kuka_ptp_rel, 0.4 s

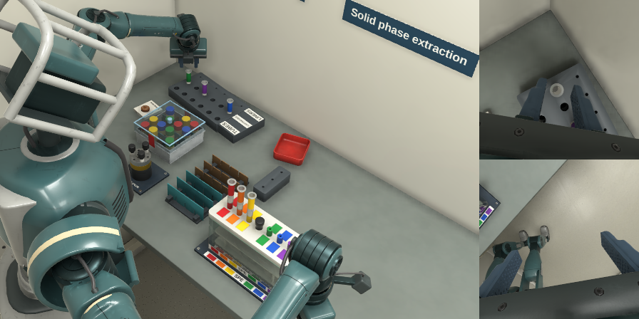R joints 101 77 -80 110 -81 108 -145, 381 -380 277, 0 0 -100, 0 -100 0, 110. L joints 100 71 -121 61 -103 61 72, 468 694 107, 13 44 -89, 96 -27 1, 35. Torso joints 442. Base. Camera 59 -855 1188, 27 68 -68, 95 -32 6

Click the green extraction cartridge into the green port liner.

L: PTP_REL {A1 -1.84, A2 -4.05, A3 0.37, A4 -4.63, A5 1.04, A6 4.90, A7 10.76}
